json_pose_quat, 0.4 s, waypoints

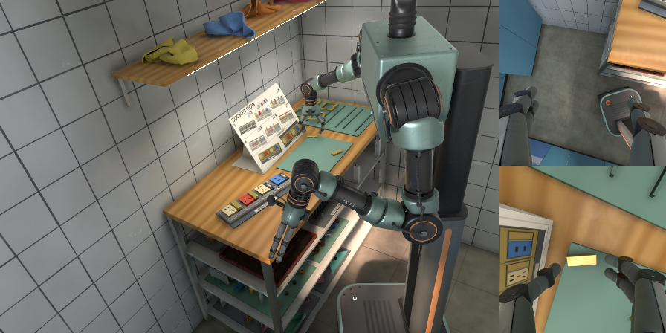R 299 -672 51, 0 1 -100, -99 13 0, 64, tips 0 -41 146, 12 40 147, -12 40 147. L 384 247 217, 29 0 -96, -35 -93 -11, 126, tips 0 75 145, 12 -74 147, -12 -74 147. Base. Camera 280 1014 1011, 18 -81 -56, -98 -12 -15
{"right": {"position": [0.299, -0.672, 0.051], "rotation": [0.003, -0.659, 0.752, 0.001], "gripper": 0.064, "thumb": [0.000, -0.041, 0.146], "index": [0.012, 0.040, 0.147], "middle": [-0.012, 0.040, 0.147]}, "left": {"position": [0.384, 0.247, 0.217], "rotation": [0.028, -0.972, 0.184, -0.146], "gripper": 0.126, "thumb": [0.000, 0.075, 0.145], "index": [0.012, -0.074, 0.147], "middle": [-0.012, -0.074, 0.147]}, "base": [0.000, 0.000, 0.000]}

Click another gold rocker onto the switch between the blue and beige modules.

{"right": {"position": [0.300, -0.671, 0.050], "rotation": [0.003, -0.661, 0.750, 0.001], "gripper": 0.065, "index": [0.012, 0.041, 0.147]}, "left": {"position": [0.385, 0.247, 0.217]}}
